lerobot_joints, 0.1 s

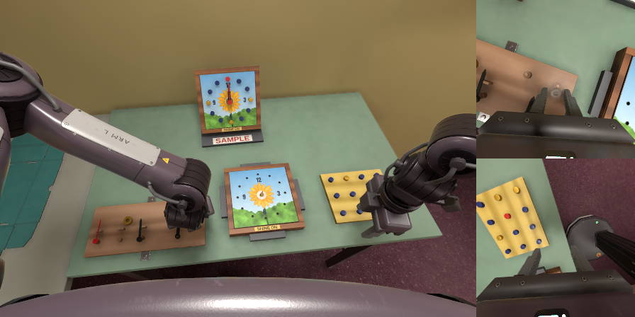R joints 102 82 -118 133 -77 -9 58, 311 -305 116, 0 0 -100, -99 13 0, 60. L joints 92 21 -130 120 -65 -35 29, 363 128 26, 32 13 -94, 36 -93 -1, 32. Torso joints 759. Base. Head 0 56. Camera 126 -2 658, 56 0 -83, 0 -100 0
{"right_j1.pos": 102.3, "right_j2.pos": 81.8, "right_j3.pos": -117.5, "right_j4.pos": 133.4, "right_j5.pos": -77.3, "right_j6.pos": -9.3, "right_j7.pos": 57.7, "right_grip.pos": 54, "left_j1.pos": 92.0, "left_j2.pos": 20.5, "left_j3.pos": -129.6, "left_j4.pos": 120.5, "left_j5.pos": -65.1, "left_j6.pos": -35.1, "left_j7.pos": 29.4, "left_grip.pos": 29, "t1.pos": 759.5, "forward.pos": 0.0, "left.pos": 0.0, "turn_left.pos": 0.0, "pan.pos": -0.1, "tilt.pos": 56.0}

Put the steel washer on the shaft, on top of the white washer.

{"right_j1.pos": 102.3, "right_j2.pos": 81.8, "right_j3.pos": -117.5, "right_j4.pos": 133.4, "right_j5.pos": -77.3, "right_j6.pos": -9.3, "right_j7.pos": 57.8, "right_grip.pos": 54, "left_j1.pos": 92.1, "left_j2.pos": 21.0, "left_j3.pos": -129.6, "left_j4.pos": 120.7, "left_j5.pos": -64.6, "left_j6.pos": -35.1, "left_j7.pos": 29.0, "left_grip.pos": 15, "t1.pos": 759.5, "forward.pos": 0.1, "left.pos": 0.0, "turn_left.pos": 0.0, "pan.pos": 0.0, "tilt.pos": 56.1}
